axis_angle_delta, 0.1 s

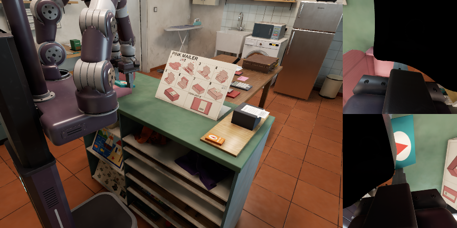R 354 44 143, -1 -2 -100, 100 0 -1, 0. L 351 166 143, 1 1 -100, -100 0 -1, 0. Base. Camera -223 -785 551, 64 59 -50, 69 -72 4

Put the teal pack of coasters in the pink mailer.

right position: 0.0 0.5 0.2; rotation: 0.94 -0.35 0.00 0.8
left position: -0.1 -0.2 0.0; rotation: -0.98 -0.18 0.04 0.7
base: 0.0 0.3 0.0
